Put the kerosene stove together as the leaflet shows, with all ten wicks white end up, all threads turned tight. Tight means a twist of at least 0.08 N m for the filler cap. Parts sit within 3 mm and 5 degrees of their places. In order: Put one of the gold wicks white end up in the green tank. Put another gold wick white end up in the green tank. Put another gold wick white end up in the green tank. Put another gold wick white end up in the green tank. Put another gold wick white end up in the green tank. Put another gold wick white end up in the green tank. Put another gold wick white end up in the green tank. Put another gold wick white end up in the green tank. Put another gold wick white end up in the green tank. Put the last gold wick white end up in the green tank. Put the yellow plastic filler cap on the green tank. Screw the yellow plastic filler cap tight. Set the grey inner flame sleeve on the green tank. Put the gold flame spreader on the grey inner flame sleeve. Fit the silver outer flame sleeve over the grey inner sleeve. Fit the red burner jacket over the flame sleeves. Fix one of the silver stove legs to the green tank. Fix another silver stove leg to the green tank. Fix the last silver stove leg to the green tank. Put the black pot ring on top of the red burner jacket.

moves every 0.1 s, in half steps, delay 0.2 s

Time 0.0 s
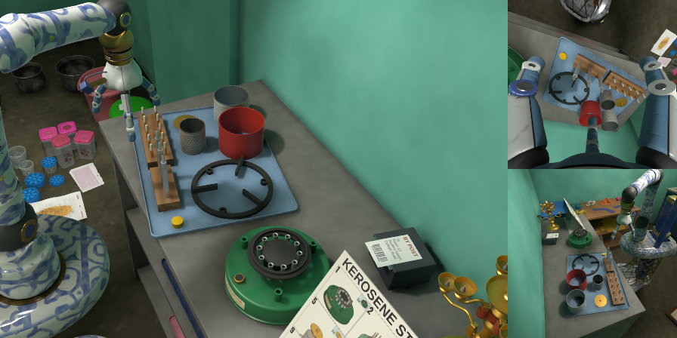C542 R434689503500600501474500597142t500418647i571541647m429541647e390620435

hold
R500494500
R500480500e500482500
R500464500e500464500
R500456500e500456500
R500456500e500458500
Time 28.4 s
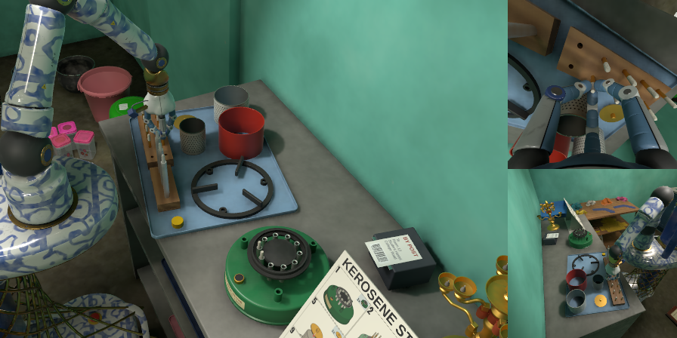C542 R443745555500600500474500597005t500490647i510506647m491505647e400624518

R503450494500502500500t500512493i484491489m516490488
R511448485500504500500m515491489
R525452462500512500500i485492491
R538458434500518500500m514492491
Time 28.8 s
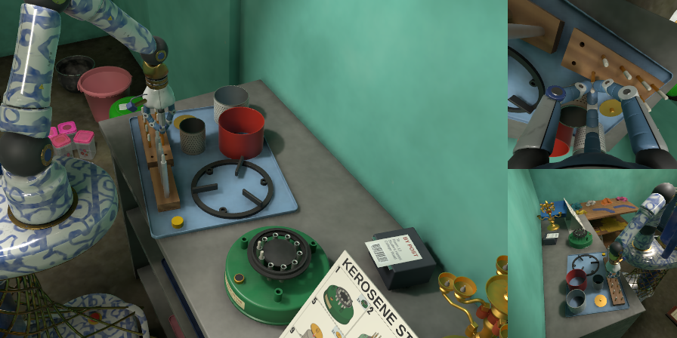C542 R444736554500600500475500597002t500491646i509505646m493504646e398620512

R549466417500522500500e506480461
R554474411500526500500e509486467
R554480411498526500500
R554482409498526500500
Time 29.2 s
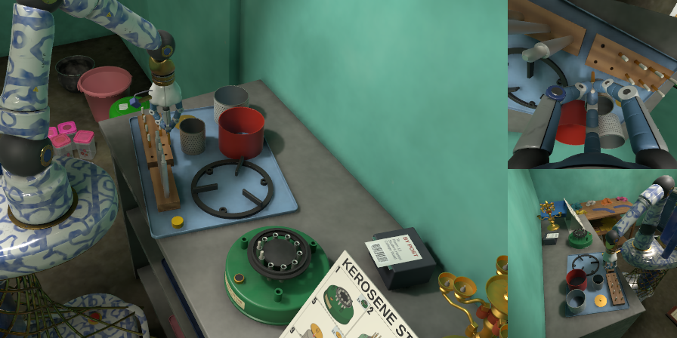C542 R453728539500600500489500599002t500491646i509505646m493504646e399615503

R556480407498526500500
R556480407498526500500
R554482409500526500500
R554482409500526500500
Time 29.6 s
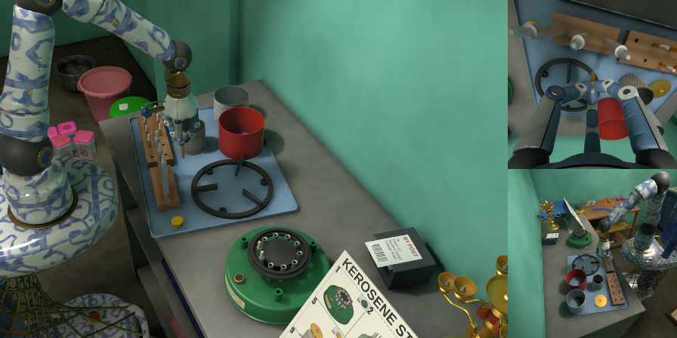C542 R465724519500600500509500600002t500491646i509505646m493504646e403614497

R556480409498526500500e526506496
R556482409498526498500
R556482410498526498500
R556482409500526500500
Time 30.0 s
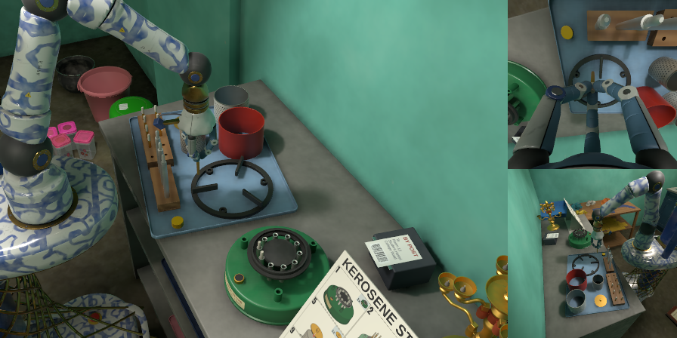C542 R477719499499600500529500596002t500491646i509505646m493504646e409615494

R556482409500526500500
R556482409498526498500
R554480409498526498500e552524495
R554480409500526500500
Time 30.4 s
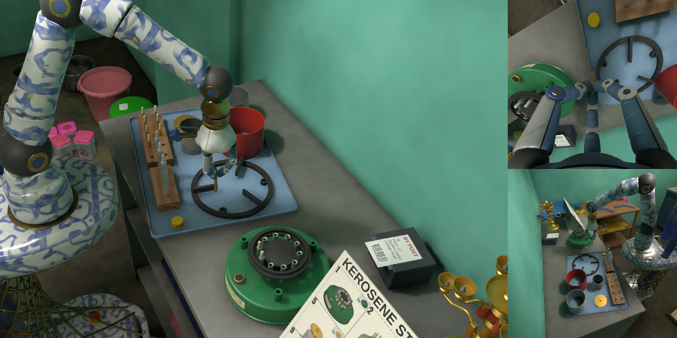C542 R490715479499600500547500588002t500491646i509505646m493504646e420618492

R554482409500526500500
R556482407498526498500
R556482409498526498500
R554482409500526498500
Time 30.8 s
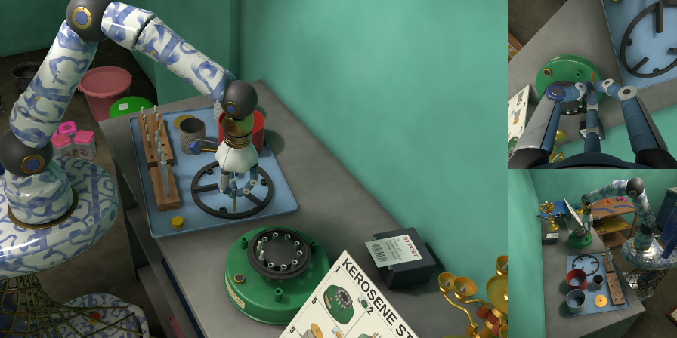C542 R502711459499600500564500577002t500491646i509505646m493504646e433625488

R554486411500526498500e562546458
R550488415500524498500e560550454
R542500432500520498500
R529510449500514498500
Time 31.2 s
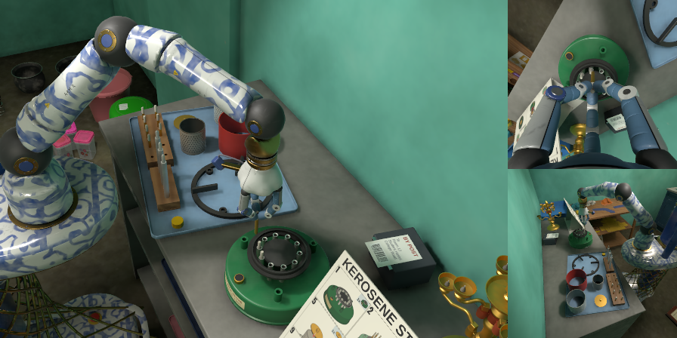C542 R514708439499600500578500563002t500491646i509505646m493504646e446635478

R516518472498508498500
R505520491
R500514500
R500506500
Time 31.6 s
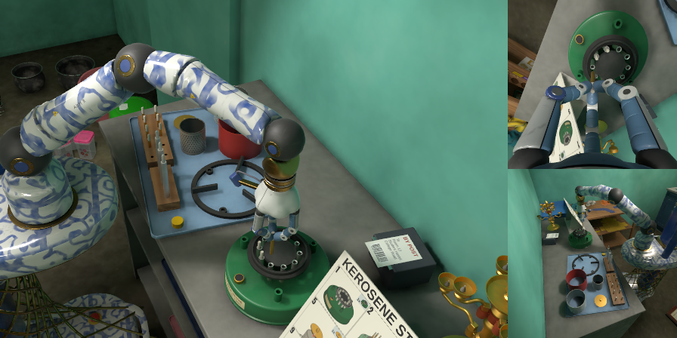C542 R520710430500600500583500556002t500491646i509505646m493504646e451640473

hold
hold
hold
R500508500
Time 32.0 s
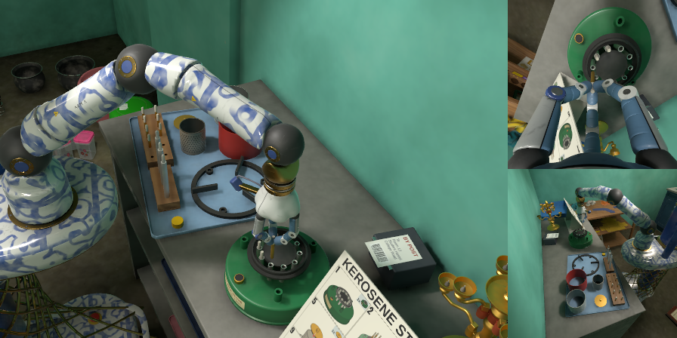C542 R520712430500600500583500556002t500491646i509505646m493504646e451640473

R500514500500500502500i486491490
R502516500
R502516500500500502500
R500518500
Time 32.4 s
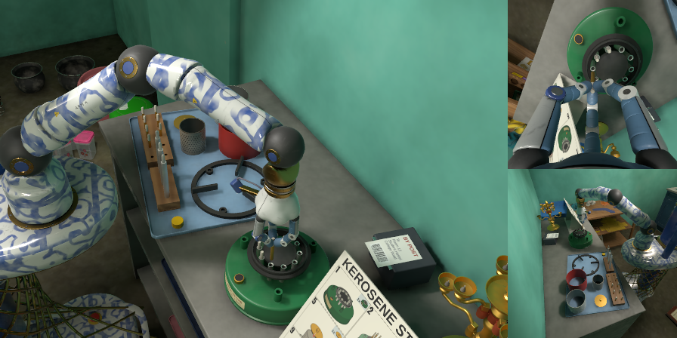C542 R520714430499600500583501556002t500491646i509504645m493504646e452641473

R500518500
R500516500
R498516500
R498520500
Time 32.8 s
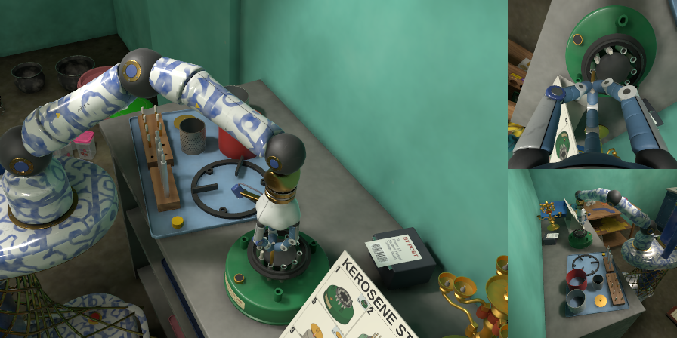C542 R520718430499600500583501556002t500491646i509504645m493504646e453643473

R500526500
R500538500
R500544500i485493491m513491491
R500538500
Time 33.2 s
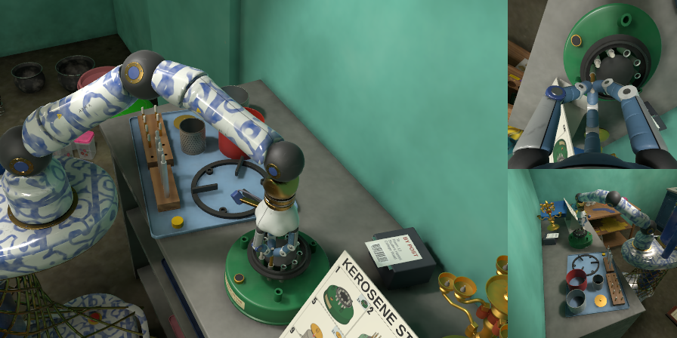C542 R520724430499600500583501556002t500491646i509504645m493505646e454644474

R500528500t500509495i489495494m510493494
R500516500t500503498i496498498m504498498
R500506500t500499500i501500500m500501500
Rt500499500m499501500
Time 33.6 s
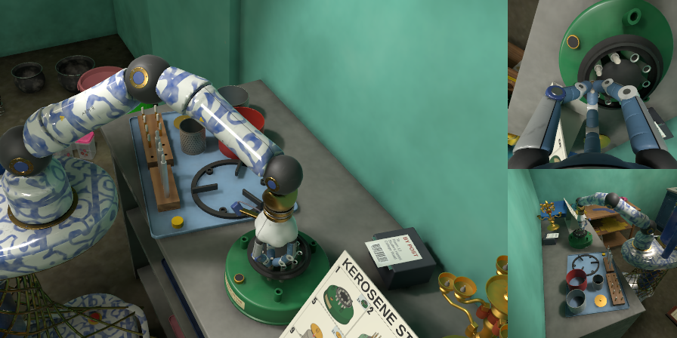C542 R520731430499600500583501556003t500491646i509504646m493505646e456646474

Rt500498500i501501500m498501500
Rt500498500i502501500
Rt500496500i503502500m497501500
Rt500497500m496502500
Rt500497500
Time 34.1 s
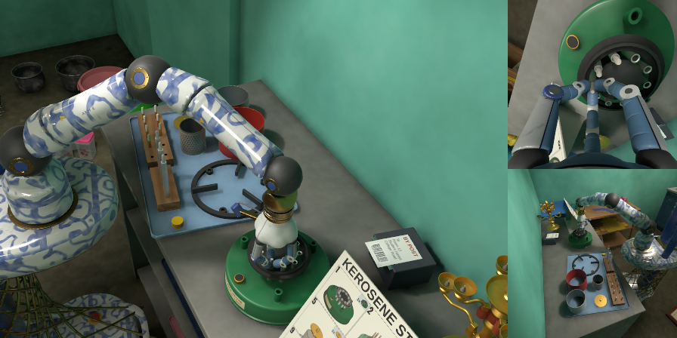C542 R520731430499600500583501556009t500487646i512506646m490506646e456646474

R500492500i501501500m497501500
R500474500e496496504
R496460504500498500500t500499501i501501501
R493454511500496500500
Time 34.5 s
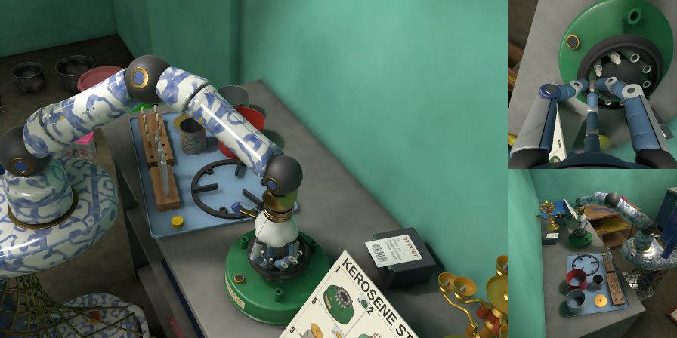C542 R520729430499600500583501556015t500484646i514507646m487508646e455646474

R480454526500490500500
R465460551500482500500
R450470573500476500500
R441480584500472502500e438444552
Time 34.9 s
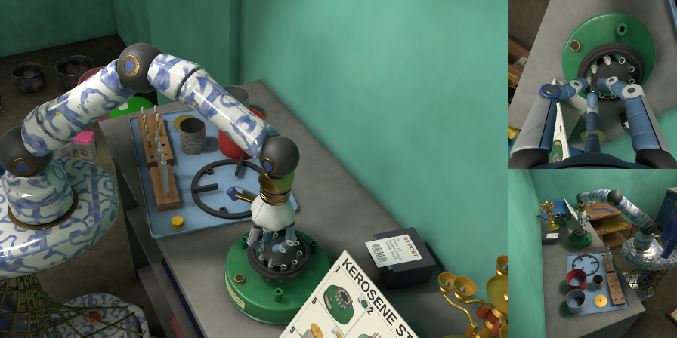C542 R516719436499600500578501562016t500484647i515508647m486508646e449638478

R440486586500470502500e434448548
R440488588500470502500e429450539
R438488588500470502500e428454529
R438490588502470502500e428458521
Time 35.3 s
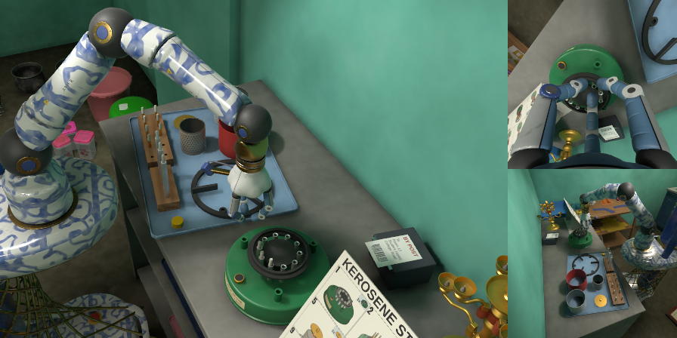C542 R503716455500600499563501578016t500484647i515508647m486508646e434626488

R440490588502470502500
R440490588500468502500
R438490588500468502500
R438490588500470502500
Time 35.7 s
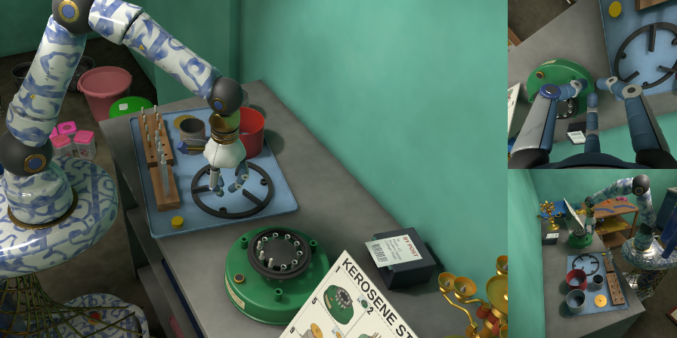C542 R489713474500600499543501590016t500484647i515508647m486508646e417617491

R440488588500470502500
R440488588502470502500
R440490588502470502500
R442490586500470500500
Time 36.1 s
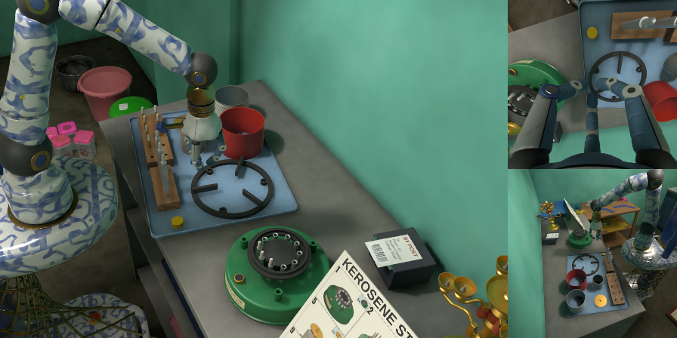C542 R475711493500600499521501598016t500484647i515508647m486508646e404611487

R442490586500470500500
R440490588502470502500
R440490588502470502500
R440490588500470502500
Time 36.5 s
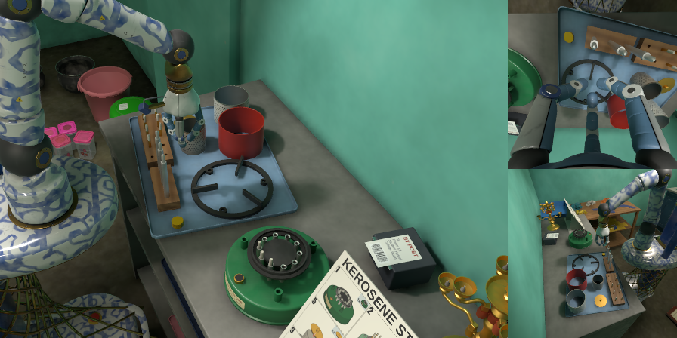C542 R462709512500600499499501600016t500484647i515508647m486508646e396609483

R440494586500470502500
R440502586502470502500
R442514586502470502500
R443526584502472500500e490508543
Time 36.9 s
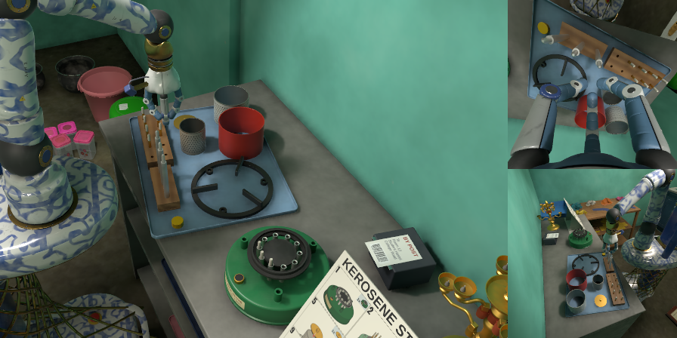C542 R449708531500600499476501597016t500484647i515508647m486508646e394609485

R447544577502474500500
R454564565502478500500
R466580547502484502500
R479588530502488502500
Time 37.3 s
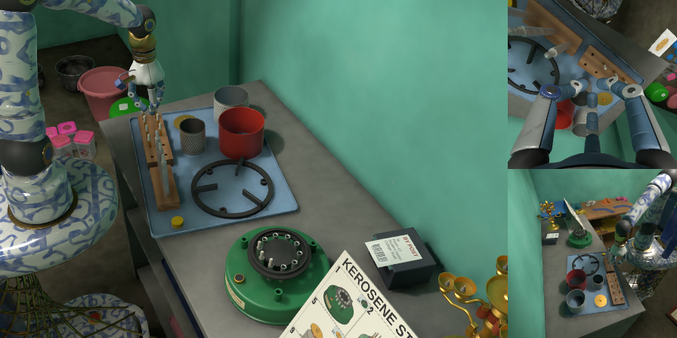C542 R437718548501600499457501590016t500484647i515508647m486508646e392611496

R491578515
R498556504
R500534500
hold
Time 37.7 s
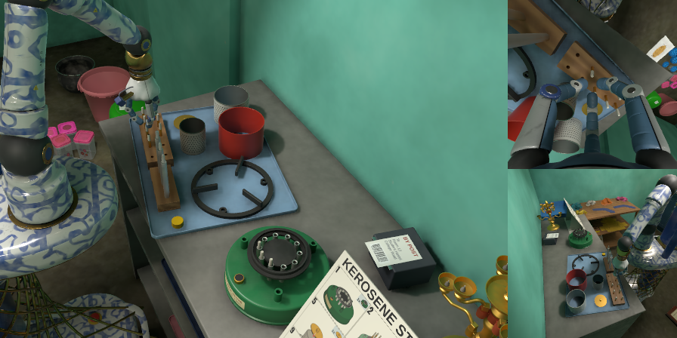C542 R434734552500600499452500588016t500484647i515508647m486508646e394616507

hold
R502500498
hold
R500500500
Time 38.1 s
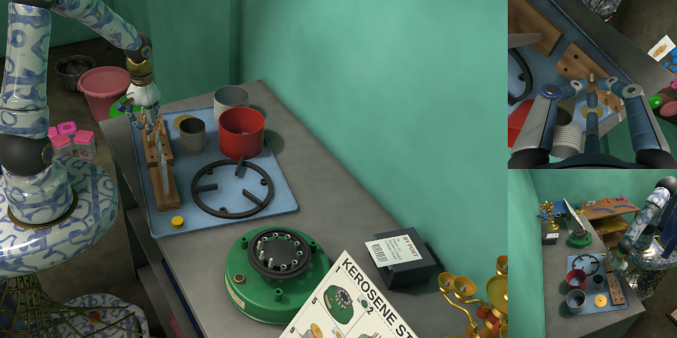C542 R434736552500600500453500588016t500484647i515508647m486508646e395617508

hold
R500504500
R502514500
R502524500
R500532498
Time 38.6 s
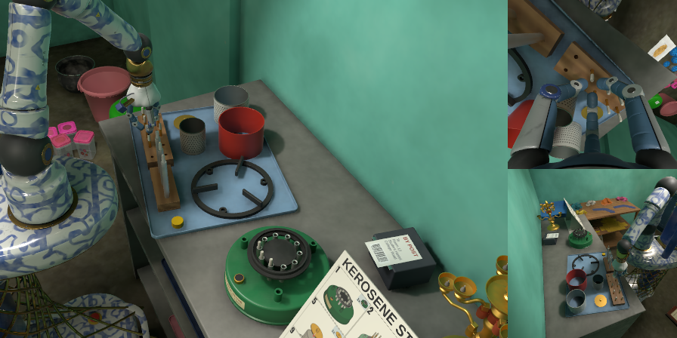C542 R434738552500600500453500588016t500484647i515508647m486508646e395617509

R500532498t500506500i495498500m504498501
R500526498
R500518500t500506500i495497500m504498500
Rt500506499i495497499m506497499
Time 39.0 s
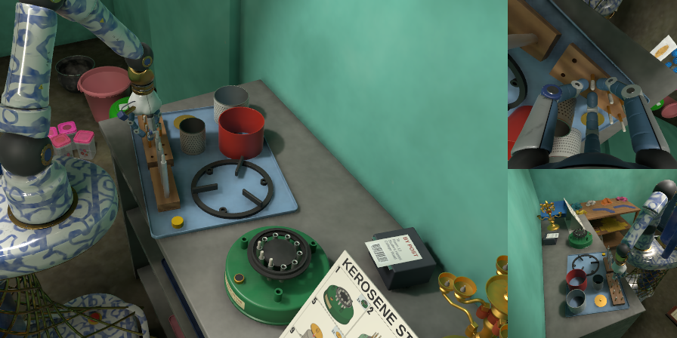C542 R434744552500600500453500588010t500488647i512507647m488507647e397620513

Rt500506500i495497500
Rt500502499i497498498m503498498
R500490500t500506496i490494494m509495494
R500474500t500511493i484491489m515491490
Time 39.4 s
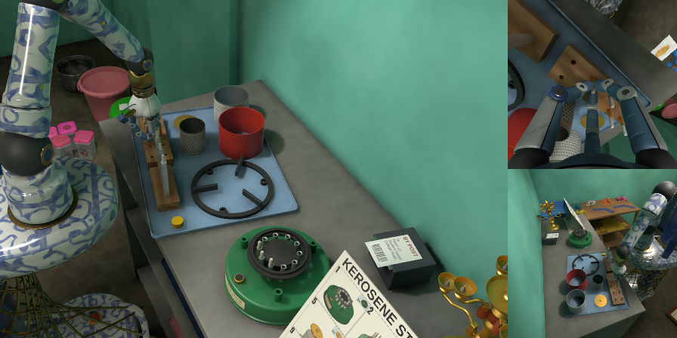C542 R434745552500600500453500588004t500491648i509505648m491506648e398620514

R502448498t500513492i483491488m516491489e479482472
R504422496i484491489
R511406487500504500500
R521404470498510500500
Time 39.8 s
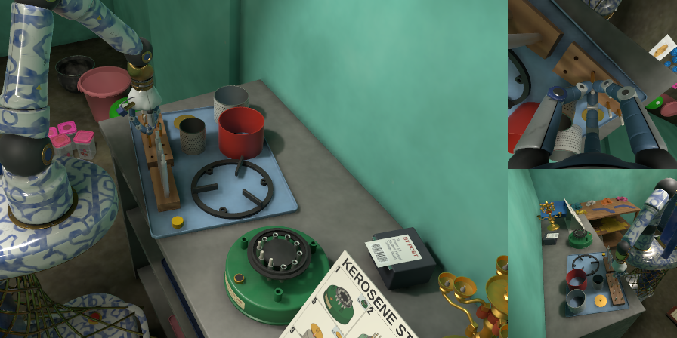C542 R434734552500600500453500588002t500492646i508505646m492505646e394616507

R534412453498514500500
R546428437498518500500
R556446427498522500500
R561462420500524500500
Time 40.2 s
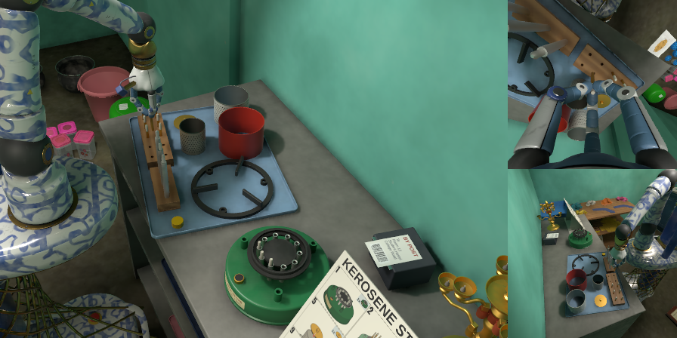C542 R443714540500600500464500593002t500492646i508505646m492505646e393610492

R563474416500526500500
R564486412498526500500
R566492412498526500500
R564496414498526498500
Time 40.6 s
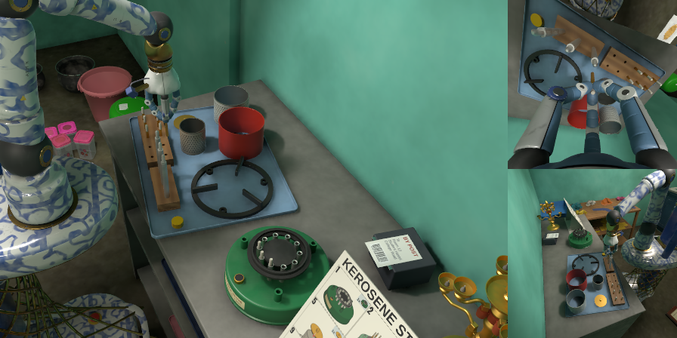C542 R455709524500600501480499598002t500492646i508505646m492505646e395609484

R564496414498526498500
R564496414498526500500e524506518
R566498412498528500500
R566498414500526498500
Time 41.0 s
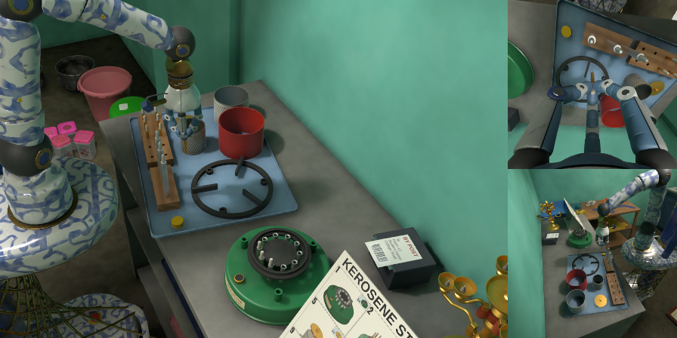C542 R469708505499600500500500600002t500492646i508505646m492505646e399610485

R564496414500526498500
R564496414498526498500
R564498414498526498500
R564498414500526500500e564528514
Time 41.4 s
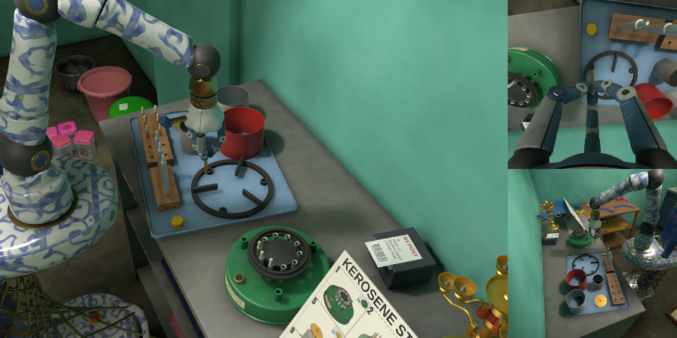C542 R484707486500600500520500598002t500492646i508505646m492505646e409613489

R564496412500526500500
R566496414498526498500
R566498414498526498500
R564498414500526498500
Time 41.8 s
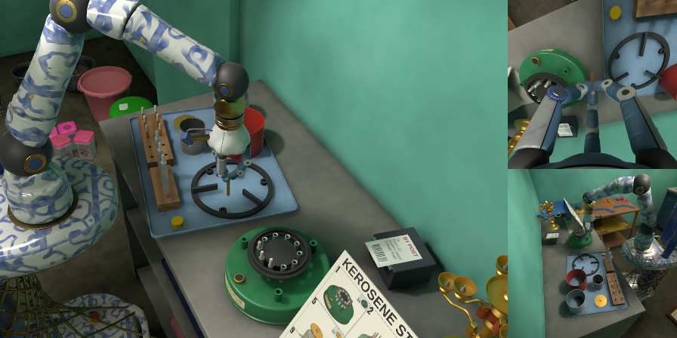C542 R498707467499600500539500592002t500492646i508505646m492505646e424620490

R564498412500528498500
R564496412500528498500e573552465
R564498414498526498500
R565500416498526498500
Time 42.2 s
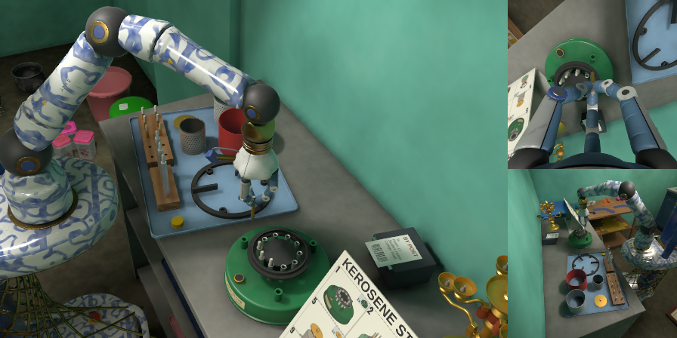C542 R512706448499600500557500582002t500492646i508505646m492505646e441630483

R557506422500522498500
R545514440500518498500
R531520461500512498500
R514522483
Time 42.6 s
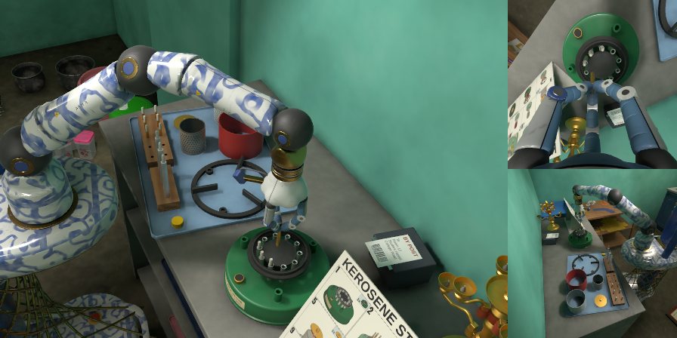C542 R525708432499600500570501572002t500492646i508505646m492505646e454644471

R504518496
R500512502
hold
hold
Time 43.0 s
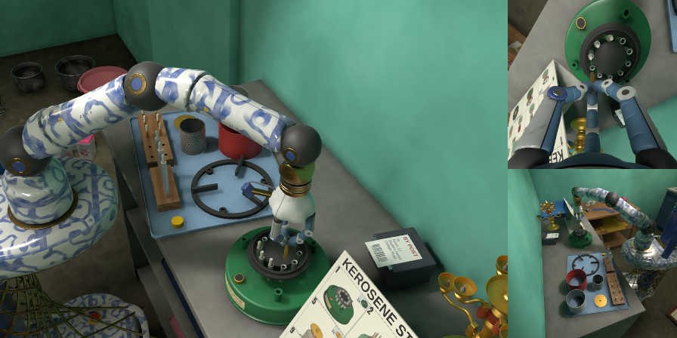C542 R527712429499600500571500570002t500492646i508505646m492505646e456646468

hold
R498500500
hold
R500500500
hold
